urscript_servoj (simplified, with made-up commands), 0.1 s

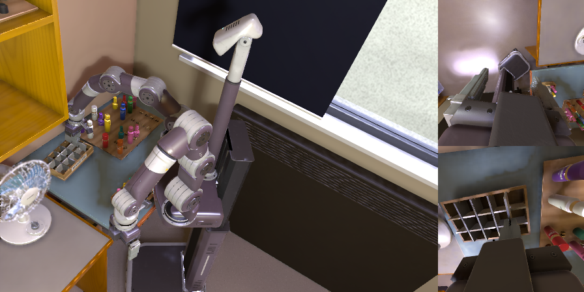R joints 21 52 28 67 -2 28 10, 510 -368 103, 7 -4 -100, -50 -87 0, 3. L joints 37 -9 14 132 0 42 -2, 252 332 355, 1 1 -100, 59 -81 0, 94. Torso joints 839. Base. Camera 247 931 1426, -24 -69 -69, -97 12 21
right: servoj([0.3732, 0.9055, 0.4848, 1.1737, -0.0287, 0.4926, 0.1770])
right: rq_move(248)
left: servoj([0.6513, -0.1521, 0.2477, 2.3003, 0.0080, 0.7312, -0.0304])
left: rq_move(0)
set_torso([0.839])
set_base([0.000, 0.000, 0.0000])

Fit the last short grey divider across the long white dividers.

right: servoj([0.3776, 0.9060, 0.4827, 1.1722, -0.0262, 0.4967, 0.1615])
right: rq_move(255)
left: servoj([0.6522, -0.1526, 0.2479, 2.3010, 0.0082, 0.7306, -0.0315])
set_base([0.000, 0.000, 0.0003])
